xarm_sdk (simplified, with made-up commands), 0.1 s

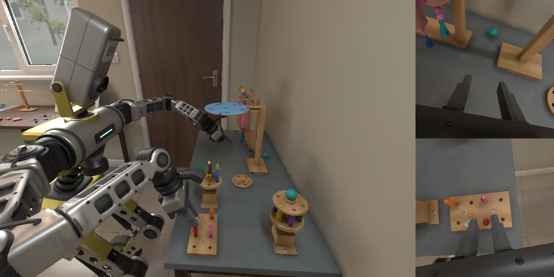R 447 -196 87, 41 6 -91, 15 -99 0, 21. L 558 289 78, 72 9 -69, 13 -99 0, 42. Base. Camera 527 -586 513, -9 90 -42, 100 9 -1
right.set_servo_cartesian([447.4, -196.0, 87.4, -179.9, -24.7, 8.5])
right.set_gripper_position(162)
left.set_servo_cartesian([558.3, 288.8, 77.8, -179.9, -46.2, 7.4])
left.set_gripper_position(327)
base.move(0.0, 0.0, 0.0)

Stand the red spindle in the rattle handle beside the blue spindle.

right.set_servo_cartesian([447.5, -195.8, 83.6, -179.9, -24.7, 8.5])
left.set_servo_cartesian([558.4, 288.7, 77.8, -179.8, -46.3, 7.4])
base.move(-0.2, 0.0, 0.0)
